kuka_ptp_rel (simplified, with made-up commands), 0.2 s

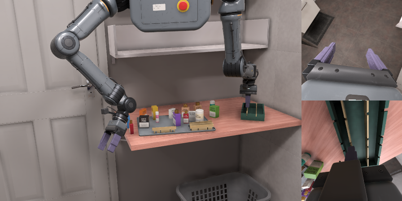R joints 6 4 23 76 -13 -83 0, 434 -410 62, 0 0 -100, -19 -98 0, 0. L joints -55 32 -37 103 4 -83 -4, -203 270 52, -59 33 -74, 70 67 -26, 94. Torso joints 733. Base. Camera -1236 -111 536, 95 17 -25, 16 -99 -4

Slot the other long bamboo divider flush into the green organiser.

R: PTP_REL {A1 0.60, A2 0.14, A3 0.09, A4 0.21, A5 -0.04, A6 -0.84, A7 -0.04}
R: GRIP(0.2)
L: PTP_REL {A1 0.18, A2 -0.11, A3 -0.02, A4 -0.10, A5 -0.03, A6 -0.03, A7 -0.04}
